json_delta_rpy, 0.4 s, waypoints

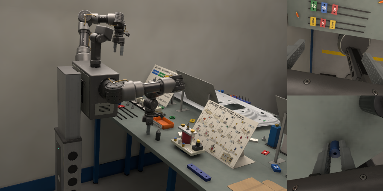R 405 -93 20, 0 0 -100, -44 -90 0, 18. L 389 419 462, 0 0 -100, 0 -100 0, 110. Base. Camera -649 -1840 961, 47 82 -32, 88 -47 7

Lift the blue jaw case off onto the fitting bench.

{"right": {"position": {"x": 0.1, "y": 0.1, "z": -1.9}, "rotation": {"roll": -0.1, "pitch": 0.0, "yaw": 0.1}, "grip": 0.00}, "left": {"position": {"x": -0.4, "y": 0.1, "z": 0.1}}}
